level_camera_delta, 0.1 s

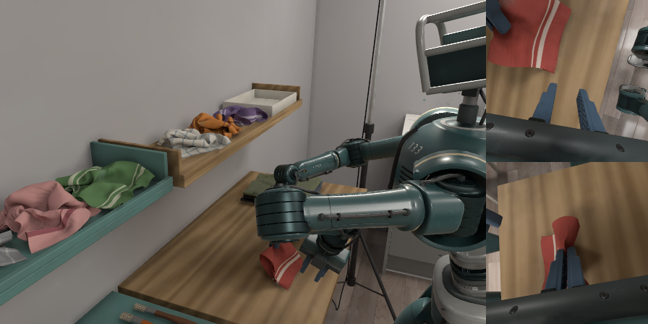R 96 614 1022, -19 83 -52, -94 1 35, 4. L 183 622 897, -23 90 37, 85 37 -37, 31. Base. Camera 1509, 0 33 94, 100 -1 0

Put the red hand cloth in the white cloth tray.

R509482496500500500496 L500500500 B500500500
